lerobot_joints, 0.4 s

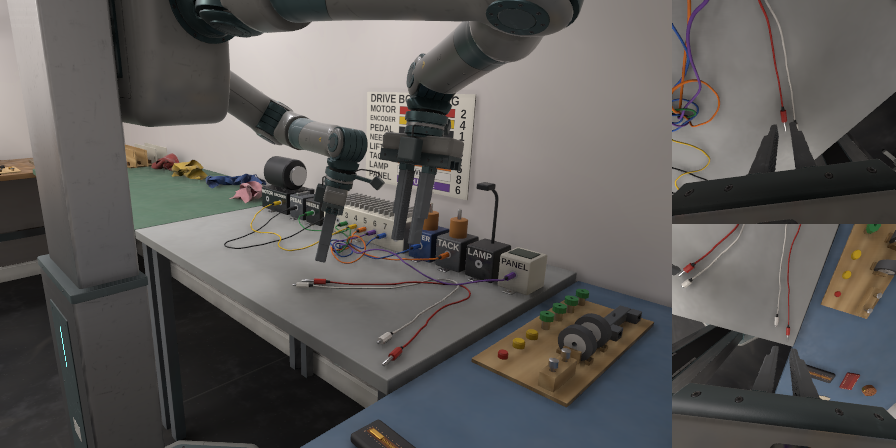R joints 74 85 -100 141 -102 83 49, 273 -414 211, -22 -2 -98, 14 -99 -1, 22. L joints 57 -2 -97 98 -113 96 58, 346 -104 75, -16 16 -98, -70 -72 0, 22. Torso joints 872. Base. Camera -338 -924 460, 64 72 -28, 75 -66 0
{"right_j1.pos": 74.1, "right_j2.pos": 85.4, "right_j3.pos": -100.2, "right_j4.pos": 141.0, "right_j5.pos": -101.6, "right_j6.pos": 83.0, "right_j7.pos": 48.7, "right_grip.pos": 17, "left_j1.pos": 57.1, "left_j2.pos": -1.9, "left_j3.pos": -97.3, "left_j4.pos": 97.7, "left_j5.pos": -112.8, "left_j6.pos": 96.0, "left_j7.pos": 58.3, "left_grip.pos": 17, "t1.pos": 872.4, "forward.pos": 0.0, "left.pos": 0.0, "turn_left.pos": 0.0}

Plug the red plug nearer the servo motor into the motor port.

{"right_j1.pos": 74.1, "right_j2.pos": 85.4, "right_j3.pos": -100.2, "right_j4.pos": 141.0, "right_j5.pos": -101.6, "right_j6.pos": 83.0, "right_j7.pos": 48.6, "right_grip.pos": 17, "left_j1.pos": 55.2, "left_j2.pos": -2.5, "left_j3.pos": -99.9, "left_j4.pos": 93.4, "left_j5.pos": -115.2, "left_j6.pos": 93.0, "left_j7.pos": 53.8, "left_grip.pos": 15, "t1.pos": 872.4, "forward.pos": 0.2, "left.pos": 0.0, "turn_left.pos": 0.0}
